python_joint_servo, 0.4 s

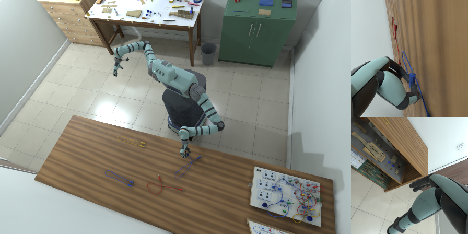R joints -61 56 98 122 131 -88 15, 244 -551 192, -1 -15 -99, 100 -1 -1, 81, tips 13 -10 103, 18 89 104, 3 90 105. L joints 37 66 -15 122 54 -111 51, 552 403 31, 11 68 -72, -99 16 -1, 2, tips 18 -28 91, 16 -47 91, 6 -38 53. Torso joints 120. Base. Camera 827 679 1446, -32 -35 -88, -55 82 -13
right.servo_j([-1.073, 0.980, 1.714, 2.130, 2.294, -1.545, 0.258])
right.gripper.move(0.081)
right.move_thumb(0.013, -0.010, 0.103)
right.move_index(0.018, 0.089, 0.104)
right.move_middle(0.003, 0.090, 0.105)
left.servo_j([0.643, 1.144, -0.267, 2.128, 0.946, -1.944, 0.885])
left.gripper.move(0.002)
left.move_thumb(0.018, -0.028, 0.091)
left.move_index(0.016, -0.047, 0.091)
left.move_middle(0.006, -0.038, 0.053)
torso.move(0.120)
base.move(0.000, 0.000, 0.000)

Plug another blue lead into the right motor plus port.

left.servo_j([0.641, 1.080, -0.316, 2.072, 0.878, -2.006, 0.970])
left.gripper.move(0.000)
left.move_thumb(0.017, -0.044, 0.081)
left.move_index(0.019, -0.033, 0.082)
left.move_middle(0.006, -0.038, 0.052)
